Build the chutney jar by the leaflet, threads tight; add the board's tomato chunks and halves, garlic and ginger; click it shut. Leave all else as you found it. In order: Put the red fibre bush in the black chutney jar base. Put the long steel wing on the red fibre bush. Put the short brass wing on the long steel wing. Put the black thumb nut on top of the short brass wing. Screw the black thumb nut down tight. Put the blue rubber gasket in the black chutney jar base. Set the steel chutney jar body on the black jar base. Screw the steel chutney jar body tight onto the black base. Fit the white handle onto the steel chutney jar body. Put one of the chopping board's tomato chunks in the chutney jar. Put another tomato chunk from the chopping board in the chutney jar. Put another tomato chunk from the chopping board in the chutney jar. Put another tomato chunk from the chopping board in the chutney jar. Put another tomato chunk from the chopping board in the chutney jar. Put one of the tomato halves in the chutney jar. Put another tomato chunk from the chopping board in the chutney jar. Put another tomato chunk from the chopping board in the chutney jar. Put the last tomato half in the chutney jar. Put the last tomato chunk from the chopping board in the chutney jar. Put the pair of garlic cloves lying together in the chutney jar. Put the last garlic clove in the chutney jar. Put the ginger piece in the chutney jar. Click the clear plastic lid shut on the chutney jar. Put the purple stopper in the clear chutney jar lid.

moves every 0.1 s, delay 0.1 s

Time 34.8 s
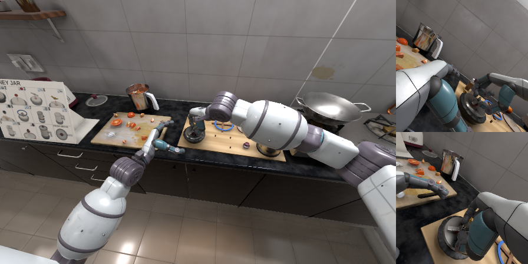C547 R498621367483599498458494591009t524537634i526578635m509554591e620582290 L476618353586531540538513408119t521526645i530357646m506357647e388643211 E510547

hold
R500488500t500497499i499504500e502491503
R500477502t500493500i499507500e501485506
R498475512t500490501i498510500e496485510
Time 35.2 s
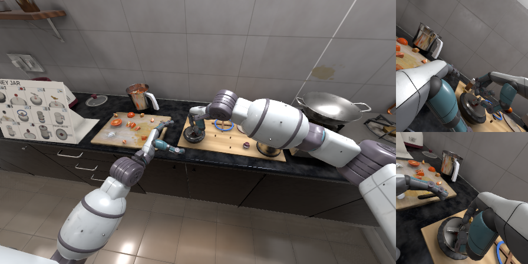C547 R498615368483599499458494591015t524533633i526583635m509554592e620579291 L476618353586531540538513408119t521526645i530357646m506357647e388643211 E510547

R496484521500497499500t500489502i498511500e491488513
R494497526502484496500t499489506i498511506e488487514
R494508525503472493500t498493505i498508506e486485515
R495515523504466492500t498496504
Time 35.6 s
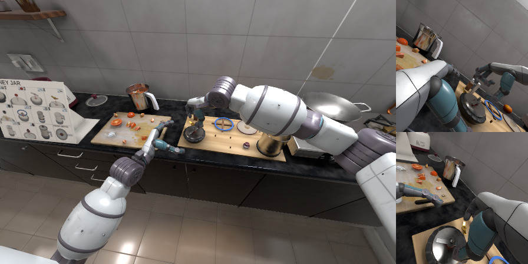C547 R496614377490599498440496580033t523522638i523595640m509554592e615573297 L476618353586531540538513408119t521526645i530357646m506357647e389643211 E510547

R495517523504466492500t499498502
R495518526503474494500i500500501
R495520526502485496500
R497523518501494498500t501500500
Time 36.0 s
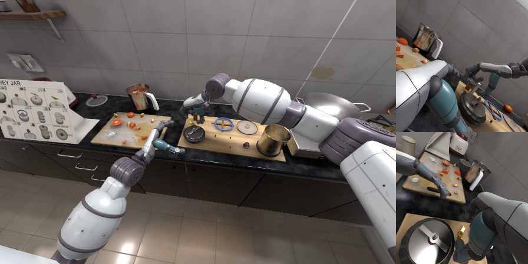C547 R494623388500600499414500551035t522520640i523596642m509554592e606572304 L476618353586531540538513408119t521526645i530357646m506357647e389643211 E510547

R499521509
R500514503
R500506500501500500500
hold
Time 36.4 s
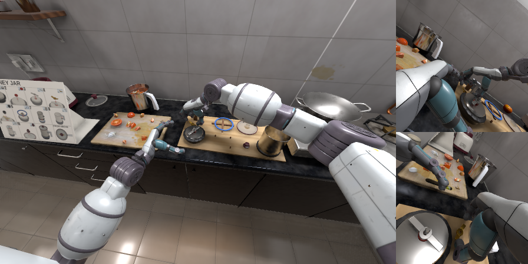C547 R494628390500600500414500550035t523520640i523596642m509554592e603575304 L476618353586531540538513408119t521526645i530357646m506357647e388643211 E510547

hold
hold
R502504501
R503507502e502500499
R503509501
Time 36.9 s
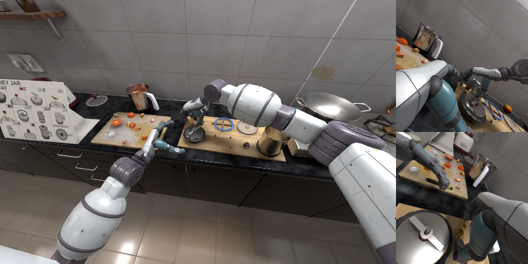C547 R495630390500600500414500550035t523520640i523596642m509554592e603575304 L476618353586531540538513408119t521526645i530357646m506357647e388643211 E510547

R501507501
R500505500
R500503500
hold
